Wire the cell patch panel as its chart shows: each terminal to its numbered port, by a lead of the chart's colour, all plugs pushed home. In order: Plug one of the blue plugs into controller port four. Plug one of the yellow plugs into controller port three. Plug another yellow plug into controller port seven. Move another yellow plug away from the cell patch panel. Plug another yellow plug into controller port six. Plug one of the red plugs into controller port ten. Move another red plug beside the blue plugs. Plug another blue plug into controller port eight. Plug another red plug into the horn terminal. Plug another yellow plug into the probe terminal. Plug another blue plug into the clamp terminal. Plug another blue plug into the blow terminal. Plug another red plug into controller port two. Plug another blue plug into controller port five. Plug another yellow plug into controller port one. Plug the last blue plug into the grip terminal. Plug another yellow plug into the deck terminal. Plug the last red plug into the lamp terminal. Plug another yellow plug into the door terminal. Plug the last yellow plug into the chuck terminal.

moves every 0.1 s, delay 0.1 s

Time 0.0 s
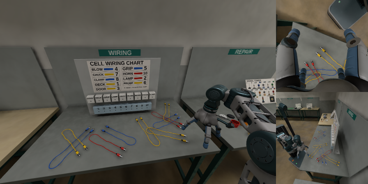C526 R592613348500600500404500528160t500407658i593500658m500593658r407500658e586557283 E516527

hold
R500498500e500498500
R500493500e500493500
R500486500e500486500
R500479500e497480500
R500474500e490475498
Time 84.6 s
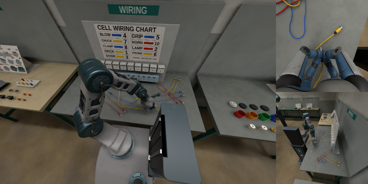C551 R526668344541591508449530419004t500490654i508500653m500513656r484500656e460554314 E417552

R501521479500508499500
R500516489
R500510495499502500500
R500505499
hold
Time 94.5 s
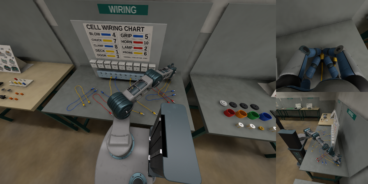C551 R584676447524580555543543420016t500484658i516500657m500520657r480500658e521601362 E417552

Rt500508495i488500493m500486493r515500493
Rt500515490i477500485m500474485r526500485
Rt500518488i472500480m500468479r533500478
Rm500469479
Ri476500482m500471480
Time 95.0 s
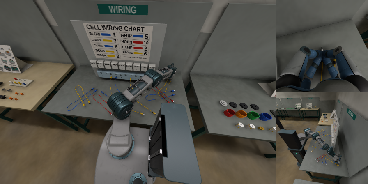C551 R584676447524580555543543420005t500491653i508500653m500515655r485500655e521601362 E417552

hold
hold
hold
hold
hold
hold
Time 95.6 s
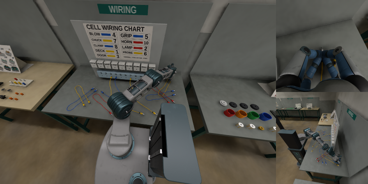C551 R584676447524580555543543420005t500491653i508500653m500515655r485500655e521601362 E417552

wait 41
R500496500
R500491499
R500483499
R499477497
R495473487
R488473475
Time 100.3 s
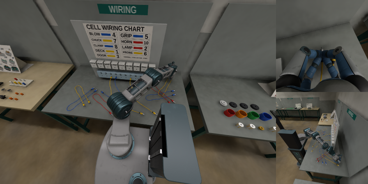C551 R584670446524580556543543420005t500491653i508500653m500515655r485500655e520598361 E417552

R475473466500498500500
R464474462e462465473
R456477462499497500500
R451480464499496501500
R449484466499496501500
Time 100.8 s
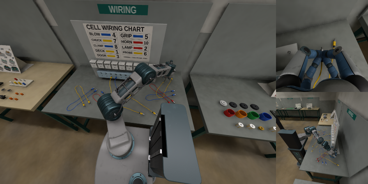C551 R570656430523579557545543422005t500491653i508500653m500515655r485500655e505581349 E417552

R447486468500497501500
R444488471500497500500
R444490472499496500500
R443492474499496501500
R442493476499496501500
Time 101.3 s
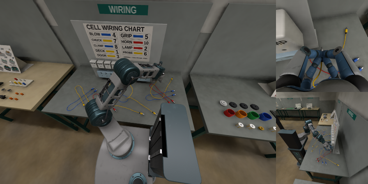C551 R542649414519579559550543425005t500491653i508500653m500515655r485500655e482565334 E417552

R440495478499496501500
R440496479499496500500
R439498482500496500500
R438500485500496500500
R438502488500495501500
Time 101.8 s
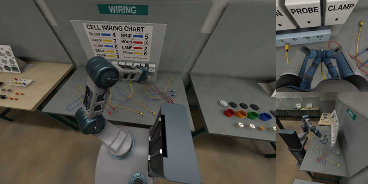C551 R511646403515578560555544429005t500491653i508500653m500515655r485500655e462555320 E417552

R438504492500495501500
R439507497500496500500
R439511504500496500500
R444517516500496500500
R453522527500496500500e489512518
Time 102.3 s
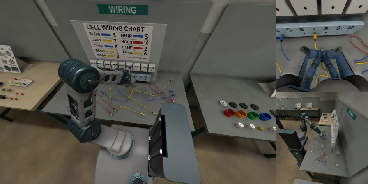C551 R479649400510578562560544434005t500491653i508500653m500515655r485500655e447552312 E417552

R468523534
R483521534501498500500
R495516529
R500511521
R501504511
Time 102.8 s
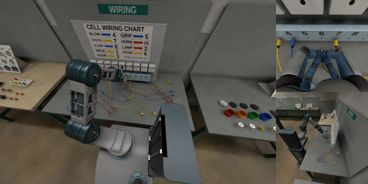C551 R464660415508578562563545437005t500491653i508500653m500515655r485500655e445559324 E417552

hold
R501500500
hold
hold
hold
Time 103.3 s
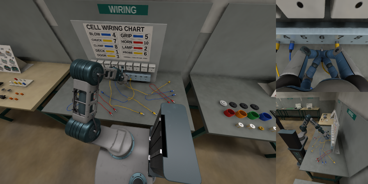C551 R465661418508578563563545437005t500491653i508500653m500515655r485500655e446560327 E417552

hold
R500500505500501500500
R500500511499502500500
R501500512
R501500509
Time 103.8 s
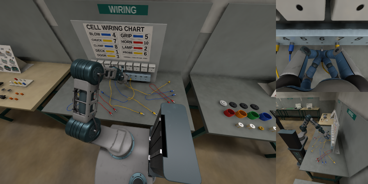C551 R465661420508578562563545436005t500491653i508500653m500515655r485500655e445561329 E417552

R501500506
R501500505
R501498505
R501495506
R501495507
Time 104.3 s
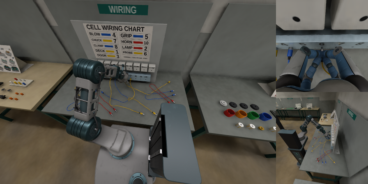C551 R465661424509578562562544435005t500491653i508500653m500515655r485500655e446562331 E417552

R501496508
R501497509
R501497510502500499500
hold
hold
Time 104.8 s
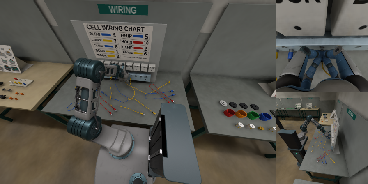C551 R466660426509579561562543435005t500491653i508500653m500515655r485500655e446562333 E417552

hold
hold
hold
hold
hold
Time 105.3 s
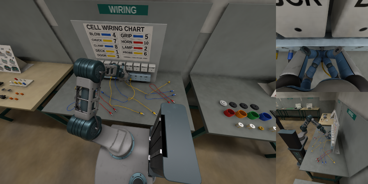C551 R466660426509579561562543435005t500491653i508500653m500515655r485500655e446563333 E417552

hold
hold
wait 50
R500499502501500500500
R500500499500500500500t500515491i477500483r529500480
Rt500509495i484500489m500478487r522500487
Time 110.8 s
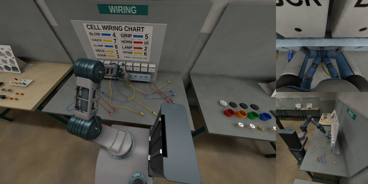C551 R466660426509579561562543435005t500491653i508500653m500515655r485500655e446562333 E417552

Rt500498501i499500499m500493497r507500497
Rt500490504i511500504m500504502r496500502
Rt500490503i511500504m500506502r494500502
Rm500506502r494500502
R500500499t500494501i508500502m500509502r491500502
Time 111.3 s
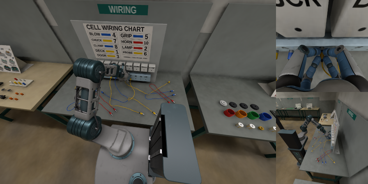C551 R466660425509579561562543435017t500482657i518500657m500518657r482500657e446562332 E417552

R499494495t500494501m500508501r492500501
R499487491499499499500t500493501i505500500m500505500r495500500
R500484486497497498500t500496500m500500499r499500499
R504484484493493495500t500499500r501500500
R511483482487486491500t500501500m500499500r501500500
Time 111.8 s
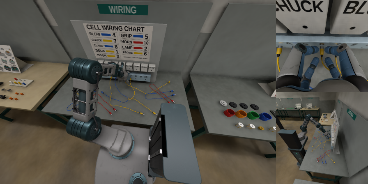C551 R465655421509580559565540436032t500474658i524500657m500526657r474500658e445559328 E417552

R519482480482479488500r501500500
R524483479479473488500
R528486480479470488500
R530489482480468489500
R532491483482467491500
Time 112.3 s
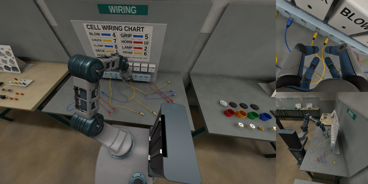C551 R476647410507594534593507463031t500475658i525500657m500525658r475500658e447555326 E417552

R533493484483465493500
R535494484485463494500
R535495485487462495500
R536496484489462496500
R536497485491462497500
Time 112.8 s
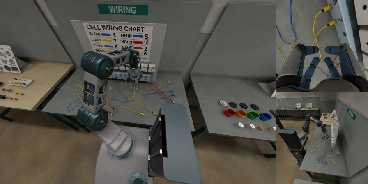C551 R493644400504599512596493528031t500475658i525500657m500525658r475500658e456556332 E417552

R537498485493461498500
R537499485494461498500
R537500486495461498500
R536501486496461498500
R536502486497461498500
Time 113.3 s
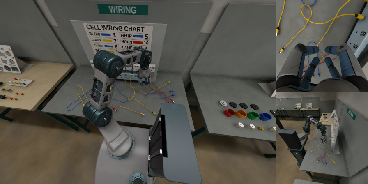C551 R512643392502600504555496584031t500475658i525500657m500525658r475500658e467557336 E417552

R536503487497461498500e517508504
R536504487496461497500e516509505
R535505487495461497500e518505507
R536506488495461497500e519506508
R536508488493461498500e519508510
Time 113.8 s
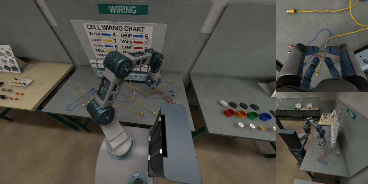C551 R532645385505600499487501599031t500475658i525500657m500525658r475500658e476559338 E417552

R534509488492462498500e521508513
R534512489490462498500
R534514490488463499500
R532518491485463500500
R531522492484465501500
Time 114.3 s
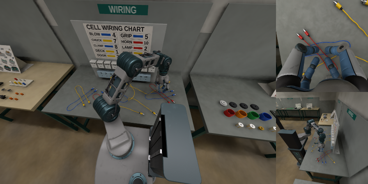C551 R550651379510599487428516568031t500475658i525500657m500525658r475500658e488564345 E417552

R526526493484469501500
R519527495486476501500
R510524497490484501500
R505520499494491501500
R501511500498496500500
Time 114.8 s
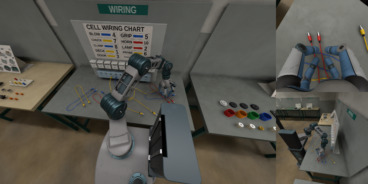C551 R560664376516594471406524526031t500475658i525500657m500525658r475500658e499572356 E417552

R500504500
hold
hold
hold
R504501495496498497500
R509503489492497495500
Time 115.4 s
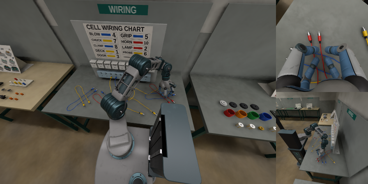C551 R560666376517594470406524524031t500475658i525500657m500525658r475500658e500573357 E417552

R514507484488496493500
R516510480486495491500
R515512480486495491500
R512513484489496493500t500501500i499500500m500499500r502500500
R508514491493498496500t500506498i493500497m500492497r508500497
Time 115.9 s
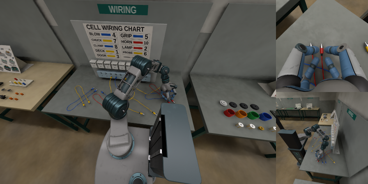C551 R567669367530584454408539510031t500475658i525500657m500525658r475500658e502579363 E417552

R503514497t500505500i496500500m500495500r504500500
R500512500t500504498i494500497m500493497r507500497
R499509500t500511495i483500492m500483492r517500492
R500505500t500503499i497500499m500496499r504500499
Rt500507497i490500495m500489494r511500494
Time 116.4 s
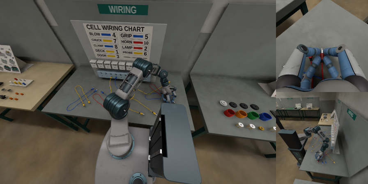C551 R570675364534580450410543506013t500483655i515500654m500516655r484500655e504584366 E417552

Rt500506497i492500496m500486492r515500492
R500502500t500512493i483500490m500477486r523500486
Rt500513492i482500487m500473482r527500482
Ri482500488
Ri483500488m500473482r527500481
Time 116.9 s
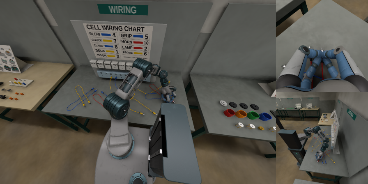C551 R570676365534580450410543506006t500490652i507500650m500515655r485500655e504584366 E417552

hold
hold
hold
hold
hold
hold
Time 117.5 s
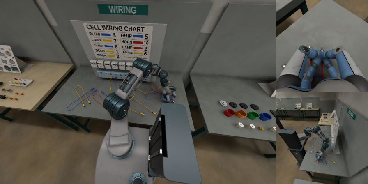C551 R570676365534580450410543506006t500490652i507500650m500514654r486500654e504584366 E417552

Rr526500482
hold
hold
hold
hold
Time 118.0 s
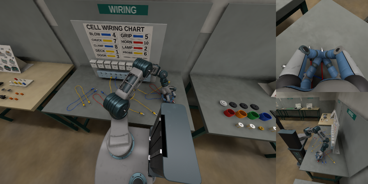C551 R569676365534580450410543506006t500490652i507500650m500515655r487500654e504584366 E417552

hold
Rr525500483
Rm500473481
hold
Rm500472481
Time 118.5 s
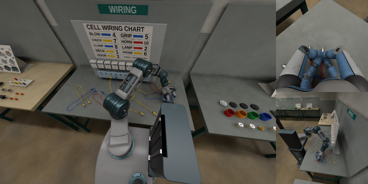C551 R569676365534580450410542506007t500490652i507500650m500515655r489500653e504584366 E417552

hold
hold
hold
Rm500477483r520500486
hold
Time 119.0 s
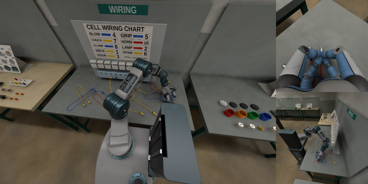C551 R569676365534580450410543506003t500490652i507500650m500511653r492500651e504584366 E417552

Rt500495505i508500507m500508504r493500506
hold
Rt500497504i506500506r494500506
Rt500501500i501500501m500499500r494500504
Rt500511494i485500491m500483491r507500496
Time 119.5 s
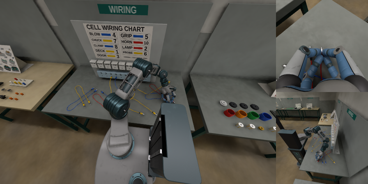C551 R569675365534580450410543506014t500485657i514500657m500518657r493500653e504584366 E417552

Rt500519489i473500482m500470482r518500488
Rt500520487i472500479m500469479r523500483
Ri474500481m500472480r522500484
Rt500498502i504500504m500506503r492500506
Rt500504498i494500497m500493496r501500500
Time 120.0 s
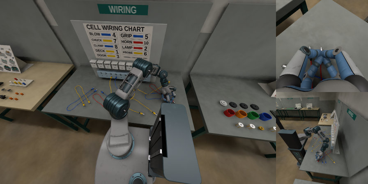C551 R569676365534580450410543506004t500489655i509500654m500512655r495500651e504584366 E417552

Rt500513492i481500488m500479488r513500492
Rt500521486i471500478m500469478r523500483
Rt500520487i472500479m500470479r522500484
Rt500519488i473500480m500471480
hold
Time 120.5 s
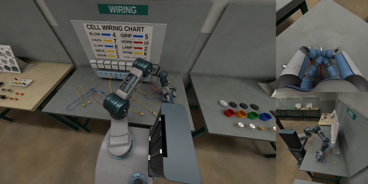C551 R569676365534580450410543506004t500489655i508500654m500512655r495500651e504584366 E417552

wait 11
R500500500t500517490i476500483m500474482r518500487
R500497501t500506496i490500493m500488492r505500497
R498490503502500501500t500494501i507500501m500505500r489500504
R495481507504500502500t500490502i513500503m500510502r484500506
R489477514508500505500t500489502i514500503m500511502r482500506
R485479521511500508500
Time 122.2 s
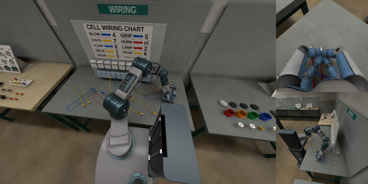C551 R568672366533581452409541507014t500483656i514500655m500516656r487500654e503581364 E417552

R483485524512500509500r494500501
R485490521511500508500
R489496516509500507500i501500500e495495491
R493501510507500505500
R496502505
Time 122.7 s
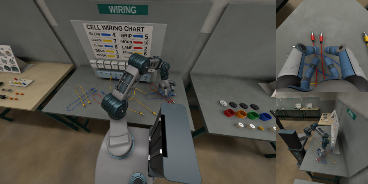C551 R561665377522592468405527513030t500475658i524500657m500524657r476500657e499573359 E417552

hold
hold
hold
R506502493497500498500
R512504486493501495500
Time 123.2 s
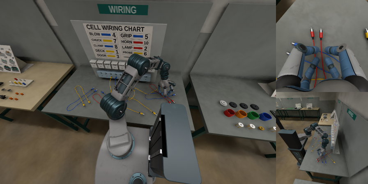C551 R560666378520594471404525514030t500475658i524500657m500524657r476500657e498573358 E417552

R518507478489501493500
R521509474487500491500
R520512475487500491500
R515514479489500493500t500501500i499500500m500499500r501500500
R509514488493500495500t500505498i493500497m500493497r507500497
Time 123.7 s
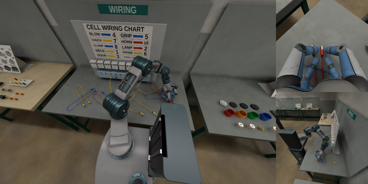C551 R570670366531583454408539509030t500475658i524500657m500524657r476500657e503579363 E417552

R503513495t500505500i496500500m500496500r504500500
R500511500t500506497i491500496m500491496r509500496
R500510500t500501500i500500501m500500501r500500501
Rt500506497i491500496m500492496r509500496
R500502500t500512494i481500490m500482490r518500490
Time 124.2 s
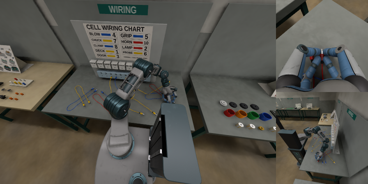C551 R571676364534580450410543507016t500481656i518500656m500517655r483500655e505584365 E417552

Rt500514493i479500488m500479488r521500488
Rt500512493i481500488m500476485r524500485
R500501500t500512493i482500487m500474483r526500483
Ri482500487m500473482r527500482
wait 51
R500497500
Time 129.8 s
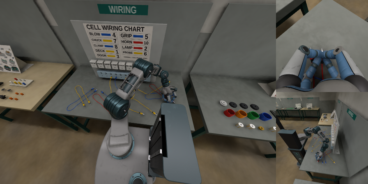C551 R571676364534580450410543507007t500489652i507500651m500515654r485500655e505584365 E417552

R500492500
R500483500
R500476500501501500500
R498470501507507499500
R495467502514513498500
